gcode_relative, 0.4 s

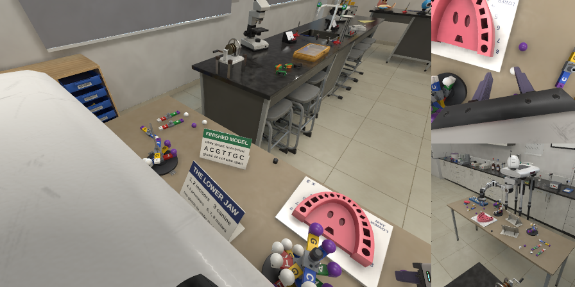R 625 -204 130, 24 15 -96, 47 -88 -2, 48. Base. Head 44 43. Camera 230 57 659, 53 51 -68, 69 -72 0

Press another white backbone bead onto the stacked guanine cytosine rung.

G91 G1 X-17.6 Y-93.8 Z-14.2 A0.4 B-0.8 C-5.3 S47.6
